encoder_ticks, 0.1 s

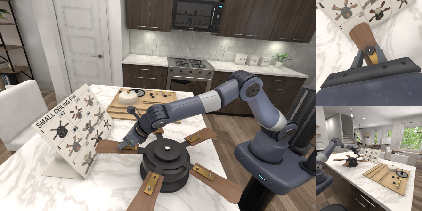R joints 9 57 46 -29 46 47, 771 -190 147, 47 -42 -77, -66 -75 1, 38. Torso joints 560. Base. Camera 871 326 614, -38 -79 -47, -91 40 7
2151,2702,2569,1722,2568,2580,38,560,0,0,2048

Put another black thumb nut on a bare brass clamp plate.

2171,2679,2557,1760,2596,2528,46,560,0,0,2048
